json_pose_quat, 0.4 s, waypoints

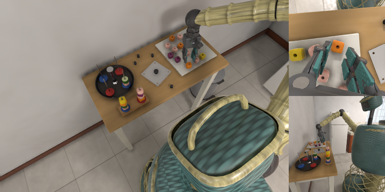R 647 -181 75, -22 1 -98, 4 100 0, 37. Base. Camera 50 148 905, 44 -3 -90, -19 -98 -6
{"arm": {"position": [0.647, -0.181, 0.075], "rotation": [0.111, -0.022, -0.994, -0.003], "gripper": 0.037}, "base": [0.000, 0.000, 0.000]}

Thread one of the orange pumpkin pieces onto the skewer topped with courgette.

{"arm": {"position": [0.647, -0.181, 0.038], "rotation": [0.110, -0.025, -0.994, -0.002]}}
